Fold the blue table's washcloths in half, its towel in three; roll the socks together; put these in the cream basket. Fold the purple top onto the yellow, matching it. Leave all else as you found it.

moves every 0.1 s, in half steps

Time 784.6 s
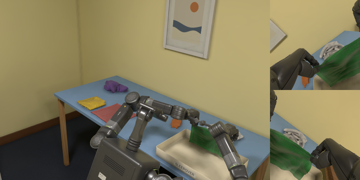C523 R633696550529591530564458564000t517534624i522550625m505548626r488547622l473549610e614693447 L597696586530591530436542436001t517465625i522448626m506450626r488453622l472451609e502671603

Re490472488 Le496478494
Re490472490 L498508502e498480494
Re488466488 Le496474492
R498500500e488462488 Le496472490
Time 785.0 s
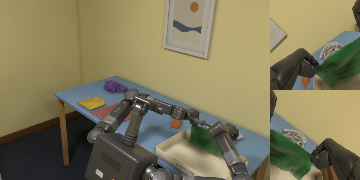C523 R633696550529591530564458564000t517534624i522550625m505548626r488547622l473549610e612687444 L597696586530591530436542436001t517465625i522448626m506450626r488453622l472451609e501665602

Re488464490 Le496476490
Re490466492 Le498478492
Re490466494 Le496476490
Re490470494 Le498480490
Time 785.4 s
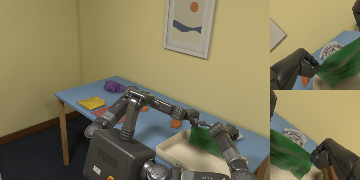C523 R633697550529591530564458565000t517534624i522550625m505548626r488547622l473549610e610679442 L597697586530591530436542436001t517465625i522448626m506450626r488453622l472451609e500660600

Re490466494 Le498476488
Re490466496 Le498476488
Re490468498 L496498500e498480488
R498496500e490466498 Le498476486
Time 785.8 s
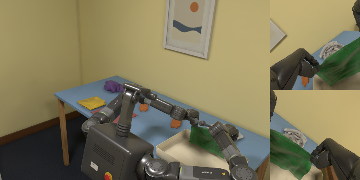C523 R633697550529591530564458564000t517534624i522550625m505548626r488547622l473549610e608673441 L597697586530591530436542436001t517465625i522448626m506450626r488453622l472451609e499655598

Re488460498 Le498472484
Re488460498 Le498472484
Re490460500 Le498472484
R498498500e490466502 L498498500e500478484
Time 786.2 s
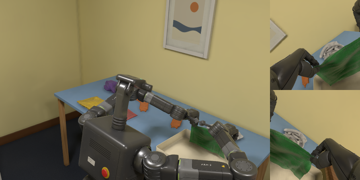C523 R633697550529591530564458565000t517534624i522550625m505548626r488547622l473549610e605664440 L597697586530591530436542436001t517465625i522448626m506450626r488453622l472451609e498649595

Re490466502 Le500478484
Re490466502 Le500476484
Re492472502 Le500480488
R496496498e496480502 L496498500e500488490
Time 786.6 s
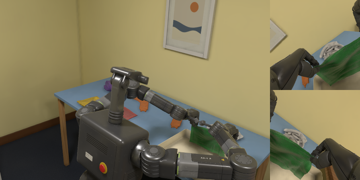C523 R633697550529591530564458565000t517534624i522550625m505548626r488547622l473549610e603658440 L597697586530591530436542436001t517465625i522448626m506450626r488453622l472451609e497644592

Re496486502 L496496500e500492494
Le502494494
R496494500
hold
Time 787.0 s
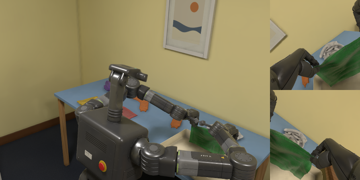C523 R633697550529591530564458565000t517534624i522550625m505548626r488547622l473549610e603656440 L597697586530591530436542436001t517465625i522448626m506450626r488453622l472451609e497643591

hold
hold
R498494500
hold
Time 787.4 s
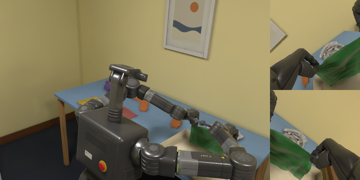C523 R633697550529591530564458565000t517534624i522550625m505548626r488547622l473549610e603656441 L597696586530591530436542436001t517465625i522448626m506450626r488453622l472451609e497643591

hold
hold
hold
R496508498502502498500 L496508500
R492520496 L494520498
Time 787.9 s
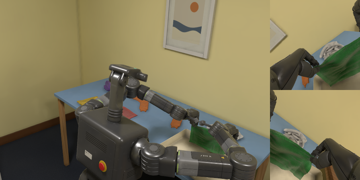C523 R633697550530591530564458564000t517534624i522550625m505548626r488547622l473549610e603656441 L597697586530591530436542436001t517465625i522448626m506450626r488453622l472451609e497643591

R488526492 L490526494
R486520488 L486522490e504508498
R484518484498500500500 L482520486
R480518482498500502500 L480518482498500502500
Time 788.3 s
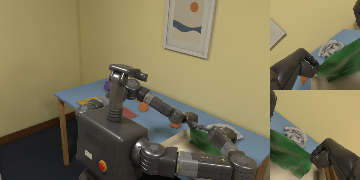C523 R631702548530591530564458564000t517534624i522550625m505548626r488547622l473549610e603658439 L595702584530591530436542436001t517465625i522448626m506450626r488453622l472451609e498645592

R478518482498500502500 L478518480
R480518482 L480516482
R480518482498500500500 L480518484
R482516482 L480518484498500502500
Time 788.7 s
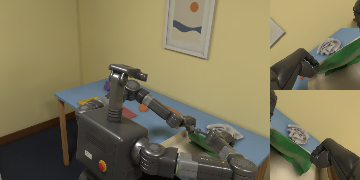C523 R627706544529591529565459564000t517534624i522550625m505548626r488547622l473549610e602660436 L591706581529591529435541436001t517465625i522448626m506450626r488453622l472451609e497647592

R480516482498500502500 L478518482
R480516482 L480516482e502500498
R480516482 L480516484e502500498
R482518484 L480516484
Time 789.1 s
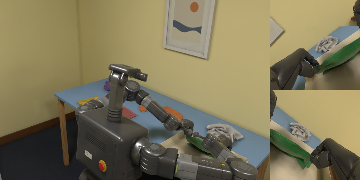C523 R624710541528592528565460565000t517534624i522550625m505548626r488547622l473549610e601662433 L588710577528592528435540435001t517465625i522448626m506450626r488453622l472451609e498648592

R482518484498500500500 L480518484498500502500
R480518484498500502500 L482518484
R482516484 L482518484
R482520484498500502500 L482520484
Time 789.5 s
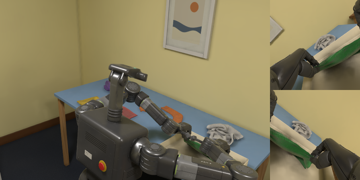C523 R620714538528592528565461565000t517534624i522550625m505548626r488547622l473549610e601663431 L584714574527592527435539435001t517465625i522448626m506450626r488453622l472451609e498650592

R482520484 L482520484498500502500
R482520486 L482520486
R484520488498500502500 L482520486498500502500
R484520488e494530486 L484520486498500502500
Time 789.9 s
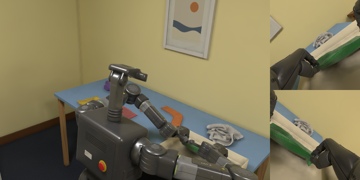C523 R617719535527593526566463565000t517534624i522550625m505548626r488547622l473549610e600665429 L581719571526593526434537434001t517465625i522448626m506450626r488453622l472451609e498653592

R486516490498500502500e486562480 L486518488
R486516490e478584476 L488516490498500502500
R488514490e472590478 L488514492
R488514494500498500500e464598484 L488514492e504504496
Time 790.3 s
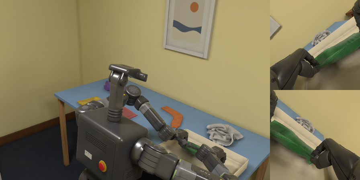C523 R615723533525593525566464566000t517534624i522550625m505548625r488547622l473549610e596679426 L579723568525594525434535434001t517465625i522448626m506450626r488453622l472451609e499655592

R490512496e454610490 L490514492
R490508498500498500500e438628502 L492510494500500502500
R494510490498502502500e432622506 L492510494498500502500
R500506488e452574504 L494504498
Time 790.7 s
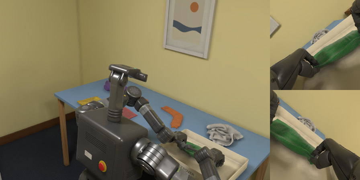C523 R613726532524594525566465567000t517534624i522550625m505548625r488547622l473549610e585702425 L577726567524594525433534434001t517465625i522448626m506450626r488453622l472451609e499656592

hold
R500498498
R498498500 L498498500
hold
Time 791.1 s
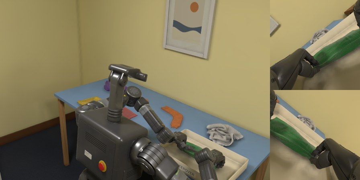C523 R614726531524594524566466566000t517534624i522550625m505548625r488547622l473549610e583706425 L577726567524594524433534434001t517465625i522448626m506450626r488453622l472451609e499657592

hold
hold
R496494500
hold
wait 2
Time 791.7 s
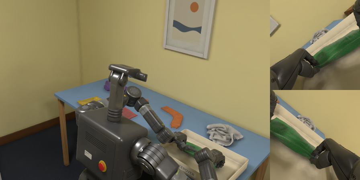C523 R613726531524594525566465566000t517534624i522550625m505548625r488547622l473549610e583706425 L577726567524594524433534434001t517465625i522448626m506450626r488453622l472451609e499657591

R498484500 L498484500
R498470500 L498468502
R498460502 L498458502
R500460502 L498460502
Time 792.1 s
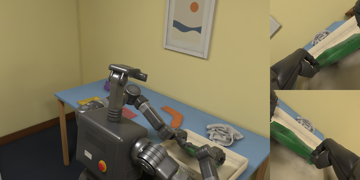C523 R613721531524594525566465566000t517534624i522550625m505548625r488547622l473549610e584704426 L577720567524594524433534434001t517465625i522448626m506450626r488453622l472451609e498654592

R502460502 L500462502
R502462502 L502462502e498472498
R500462502 L502462504
R500462504 L500462504
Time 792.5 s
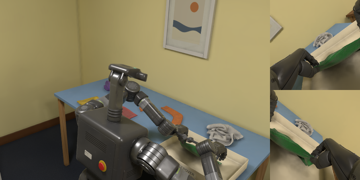C523 R614713531524594525566465566000t517534624i522550625m505548625r488547622l473549610e587701428 L578713568524594524433534434001t517465625i522448626m506450626r488453622l472451609e497649592

R502462506 L502462506
R506462508 L504462508
R508462510e512496522 L508462510
R508464510e510498524 L508464510
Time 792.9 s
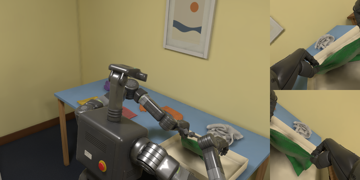C523 R616706533524594524566465566000t517534624i522550625m505548625r488547622l473549610e589700431 L580706569524594524433534434001t517465625i522448626m506450626r488453622l472451609e496646593

R508464512 L508464512
R508464512 L508466512
R506476508 L504478508
hold
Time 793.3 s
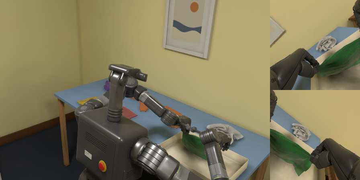C523 R618701535524594525566466566000t517534624i522550625m505548625r488547622l473549610e591698435 L581701571524594524433534434001t517465625i522448626m506450626r488453622l472451609e495643593

L498496500
hold
hold
hold
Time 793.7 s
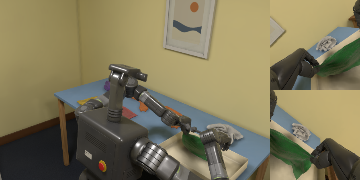C523 R618701535524594525566465566000t517534624i522550625m505548625r488547622l473549610e591698435 L581701571524594524433534434001t517465625i522448626m506450626r488453622l472451609e495643593

hold
hold
hold
hold
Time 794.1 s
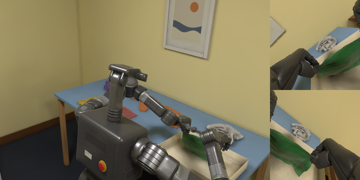C523 R618701535524594525566465566000t517534624i522550625m505548625r488547622l473549610e591698435 L581701571524594524433534434001t517465625i522448626m506450626r488453622l472451609e495643593

hold
hold
hold
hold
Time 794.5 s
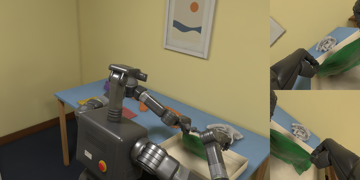C523 R618701535524594525566465566000t517534624i522550625m505548625r488547622l473549610e591698435 L581701571524594524433534434001t517465625i522448626m506450626r488453622l472451609e495643593

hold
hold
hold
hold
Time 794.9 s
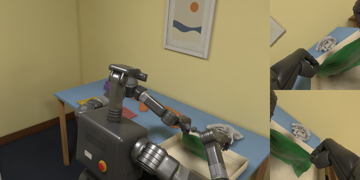C523 R618701535524594525566465566000t517534624i522550625m505548625r488547622l473549610e591698435 L581701571524594524433534434001t517465625i522448626m506450626r488453622l472451609e495643593

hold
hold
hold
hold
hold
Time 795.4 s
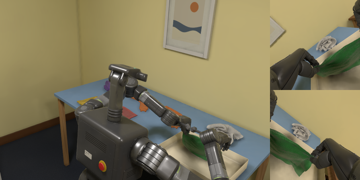C523 R618701535524594525566465566000t517534624i522550625m505548625r488547622l473549610e591698435 L581701571524594524433534434001t517465625i522448626m506450626r488453622l472451609e495643593

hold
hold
R498494500 L498494500
R500476502500500498500 L500478504502500498500e500486496
R504458506502500496500 L504460506502500496500e496474496
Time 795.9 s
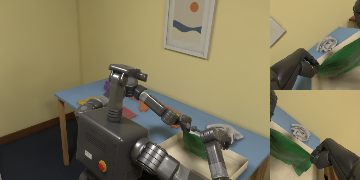C523 R618699535525594525566465566000t517534624i522550625m505548625r488547622l473549610e592698436 L582699572525594525434535434001t517465625i522448626m506450626r488453622l472451609e495642593

R508454510 L508454510504500496500
R510462512502500498500 L510460514
R514474516502500498500 L514474518502500498500
R516484520 L516486520
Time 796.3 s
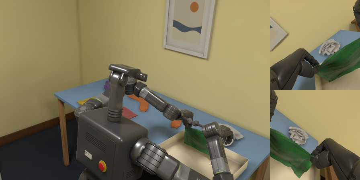C523 R621692538526593526566463566000t517534624i522550625m505548625r488547622l473549610e594696440 L585692574526593526434537435001t517465625i522448626m506450626r488453622l472451609e494638593

R522490526 L522492524
R526492528 L526492528
R530494532 L530494532500500498500
R532494534 L532494534e508504494
